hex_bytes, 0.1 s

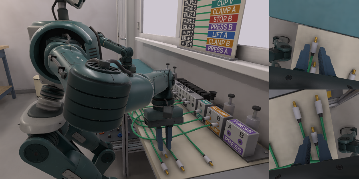R 93 353 453, 6 98 -20, -98 1 -22, 17. L -56 352 1105, -5 98 20, 97 0 23, 20. Base. Camera 1184, 0 34 94, 100 0 0

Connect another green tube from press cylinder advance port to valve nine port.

7F4801835800800800D947EF7FC840800800800D25800800800
